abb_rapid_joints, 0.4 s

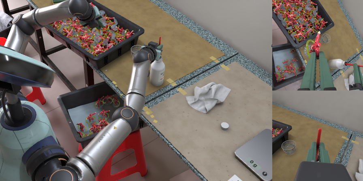R joints 90 -15 -79 30 -125 32 -151, 723 160 935, 79 47 -39, 51 -86 -1, 6. L joints 109 47 -71 100 -113 112 114, 516 304 1040, 56 33 -76, 82 -36 44, 6. Torso joints 167. Camera -101 -715 1868, 44 55 -71, 80 -60 3
T_ROB_R: MoveAbsJ [90.3,-15.3,-79.1,30.3,-124.6,31.9,-151.5], vmax, fine, tool0;
T_ROB_R: g_MoveTo 5.9;
T_ROB_L: MoveAbsJ [109.2,46.8,-71.4,99.6,-113.4,112.2,114.2], vmax, fine, tool0;
T_ROB_L: g_MoveTo 6.3;
Set_torso [167.4];

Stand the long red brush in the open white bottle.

T_ROB_R: MoveAbsJ [89.5,-15.7,-79.5,29.4,-124.8,30.9,-151.5], vmax, fine, tool0;
T_ROB_R: g_MoveTo 0.0;
T_ROB_L: g_MoveTo 0.0;
